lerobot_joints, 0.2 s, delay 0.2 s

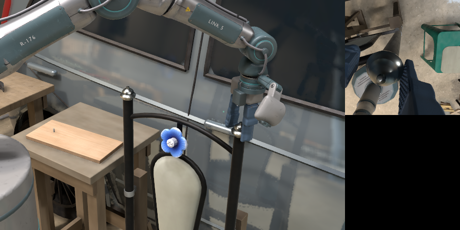R joints 65 55 63 0 62 168, 330 -637 991, -1 1 -100, -80 -60 0, 58. Torso joints 261. Base. Camera -802 -616 1623, 88 14 -46, 17 -99 3
{"j1.pos": 64.7, "j2.pos": 55.1, "j3.pos": 63.4, "j4.pos": -0.2, "j5.pos": 62.1, "j6.pos": 168.3, "grip.pos": 64, "t1.pos": 261.3, "forward.pos": 0.0, "left.pos": 0.0, "turn_left.pos": 0.0}

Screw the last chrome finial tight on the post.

{"j1.pos": 64.3, "j2.pos": 57.6, "j3.pos": 58.5, "j4.pos": -0.1, "j5.pos": 64.4, "j6.pos": 132.8, "grip.pos": 64, "t1.pos": 261.3, "forward.pos": 0.0, "left.pos": -0.2, "turn_left.pos": 0.0}
